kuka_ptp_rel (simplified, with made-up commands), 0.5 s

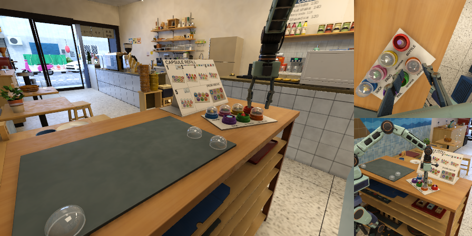R joints 34 46 -25 79 21 59 -5, 412 -450 81, 1 -1 -100, -85 -53 0, 60. Torso joints 346. Base. Camera 135 304 272, 69 -63 -35, -67 -74 1

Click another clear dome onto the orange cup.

PTP_REL {A1 0.03, A2 -0.14, A3 -0.03, A4 -0.23, A5 -0.08, A6 0.34, A7 0.04}
GRIP(20.4)
